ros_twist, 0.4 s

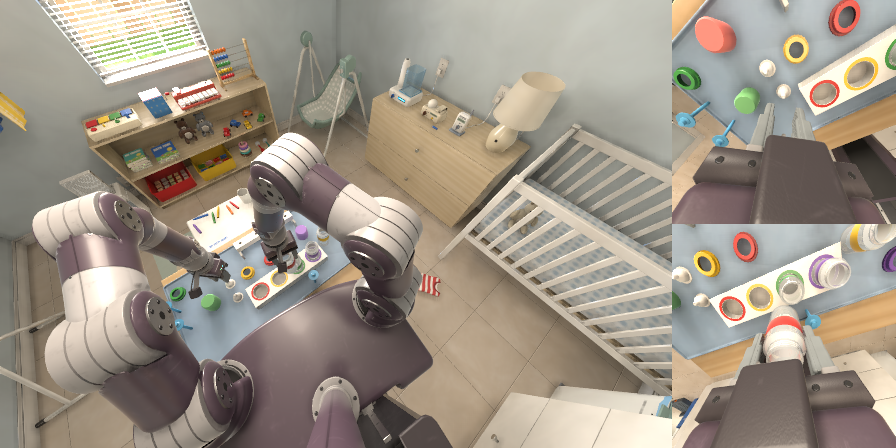R 345 -40 231, 0 -1 -100, -3 -100 1, 53. L 418 182 177, 1 -1 -100, -58 -81 0, 28. Base. Camera -1 -36 938, 46 -26 -85, -50 -87 0

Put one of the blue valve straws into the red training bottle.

right_twist: {linear: {x: 0.001, y: 0.226, z: -0.042}, angular: {x: 0.00, y: 0.00, z: 0.00}}
right_gripper: {position: 0.050}
left_twist: {linear: {x: 0.034, y: 0.237, z: -0.003}, angular: {x: -0.01, y: 0.01, z: 0.43}}
left_gripper: {position: 0.028}
cmd_vel: {linear: {x: 0.000, y: 0.000}, angular: {z: 0.000}}
